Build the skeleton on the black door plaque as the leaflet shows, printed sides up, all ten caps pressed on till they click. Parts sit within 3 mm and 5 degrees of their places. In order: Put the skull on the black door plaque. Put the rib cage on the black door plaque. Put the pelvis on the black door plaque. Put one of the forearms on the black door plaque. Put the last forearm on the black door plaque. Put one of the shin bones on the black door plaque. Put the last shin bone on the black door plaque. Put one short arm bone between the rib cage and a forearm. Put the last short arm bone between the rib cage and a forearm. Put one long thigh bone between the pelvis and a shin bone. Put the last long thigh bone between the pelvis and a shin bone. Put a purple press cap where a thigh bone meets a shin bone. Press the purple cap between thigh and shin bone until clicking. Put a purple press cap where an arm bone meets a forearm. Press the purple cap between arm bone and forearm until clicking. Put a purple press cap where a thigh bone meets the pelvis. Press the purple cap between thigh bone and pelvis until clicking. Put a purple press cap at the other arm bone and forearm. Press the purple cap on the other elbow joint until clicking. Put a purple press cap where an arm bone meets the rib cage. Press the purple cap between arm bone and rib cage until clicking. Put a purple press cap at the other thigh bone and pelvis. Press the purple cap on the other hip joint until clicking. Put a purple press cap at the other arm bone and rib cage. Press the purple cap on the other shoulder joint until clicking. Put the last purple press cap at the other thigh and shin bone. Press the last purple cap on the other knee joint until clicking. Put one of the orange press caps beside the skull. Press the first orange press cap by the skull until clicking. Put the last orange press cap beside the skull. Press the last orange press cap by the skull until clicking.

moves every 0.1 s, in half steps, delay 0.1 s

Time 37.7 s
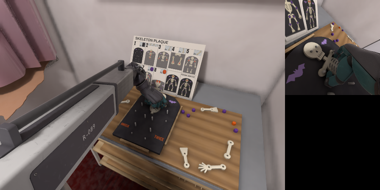C541 R507643395501600499589499455028t515514608i516581610m507533577r492530571l483531563e475587381

Rt499495505i500504505
Rt500495504i500505503
Rt500495503i500505502
R503510500i500506501
R503510500t500494502
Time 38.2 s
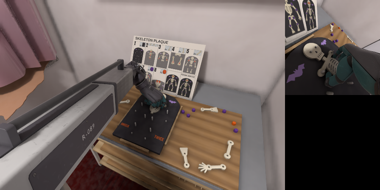C541 R507642395501600499589499455030t514513613i516582615m507533577r492530571l483531563e475586382

R503508500i499505500
R500506500t500494501
R500504500t500494501
R500502500i500501499
R502500501i500498499
R502500501t500495500i500497498
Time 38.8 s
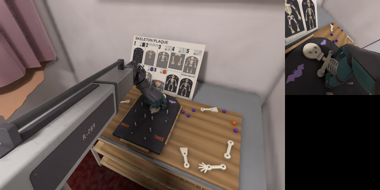C541 R507642395500600499589499455036t514509613i515587614m507533577r492530571l483531563e475586381

R502500501i500497499
Rt501498499
Rt501500500
Rt500503500
Rt500504500m500501505r500500503l500500502
hold
